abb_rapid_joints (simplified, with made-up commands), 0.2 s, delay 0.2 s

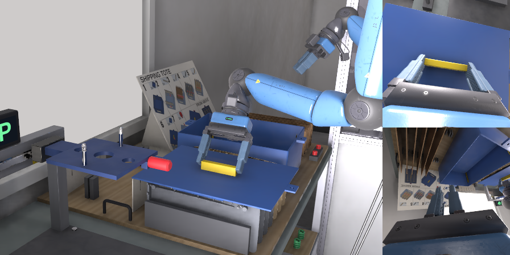R joints 6 11 111 38 -101 -53, 543 -129 309, 32 58 -75, -88 48 0, 16. L joints 10 -4 101 -38 -106 -82, 350 396 151, -27 55 -79, 90 43 0, 90. Torso joints 825. Base. Camera -372 1084 549, 74 -61 -30, -63 -78 3
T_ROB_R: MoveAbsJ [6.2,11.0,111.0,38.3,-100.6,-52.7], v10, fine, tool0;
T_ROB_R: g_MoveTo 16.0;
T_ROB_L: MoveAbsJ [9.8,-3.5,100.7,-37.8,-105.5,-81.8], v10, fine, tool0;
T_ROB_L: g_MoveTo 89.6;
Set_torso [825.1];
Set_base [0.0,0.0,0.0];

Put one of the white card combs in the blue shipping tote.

T_ROB_L: MoveAbsJ [9.8,-3.6,100.7,-37.8,-105.4,-81.8], v10, fine, tool0;
T_ROB_L: g_MoveTo 94.0;
Set_base [0.1,0.1,0.0];
